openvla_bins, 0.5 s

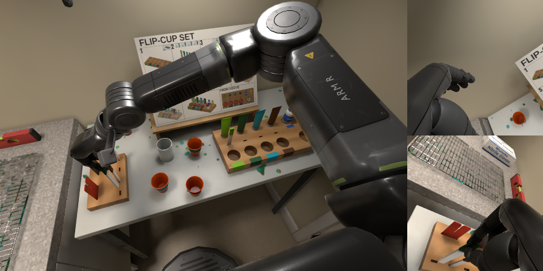R -265 82 486, -7 64 76, -99 2 -11, 0, tips 15 38 124, 17 52 125, 7 44 65, -10 41 57, -22 40 52. L -261 -286 368, 0 64 77, 29 74 -61, 96, tips 15 12 123, 21 -106 124, 4 -106 125, -13 -107 122, -28 -104 102. Base. Head -17 50. Camera 617, 0 -64 -77

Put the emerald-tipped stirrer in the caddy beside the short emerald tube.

214 103 130 129 172 182 1 128 128 128 128 128 128 128 129 126 128 129 127 128 128 128 129 128 128 128 128 128 255 128 128 128 128 128 128 128 128 128 128 128 128 128 128 128 128 128 128 128 128
